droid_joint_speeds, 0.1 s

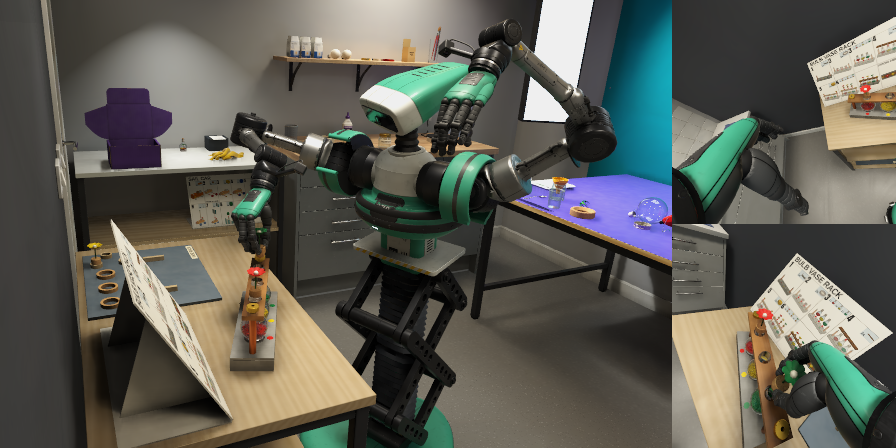R joints 124 58 -108 124 -103 59 -113, 476 -108 187, -3 20 -98, 99 14 0, 18, tips 15 31 124, 24 64 125, 6 65 125, -10 43 56, -22 42 51. L joints 19 124 34 101 121 -88 28, 370 304 485, 0 0 -100, -100 0 0, 96, tips 15 12 123, 21 -106 124, 4 -106 125, -13 -107 122, -28 -104 102. Torso joints 255. Base. Camera 1289 770 656, -74 -59 -32, -64 77 5

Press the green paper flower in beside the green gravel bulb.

[0.00, 0.00, 0.00, 0.00, 0.00, 0.00, 0.00, 0.97, 0.000, 0.000, 0.000, 0.000, 0.000, 0.000, 0.000, 0.000, 0.000, 0.000, 0.000, 0.000, 0.000, 0.000, 0.000, 0.00, 0.00, 0.00, 0.00, 0.00, 0.00, 0.00, 0.00, 0.000, 0.000, 0.000, 0.000, 0.000, 0.000, 0.000, 0.000, 0.000, 0.000, 0.000, 0.000, 0.000, 0.000, 0.000, 0.000, 0.000, 0.000, 0.00]
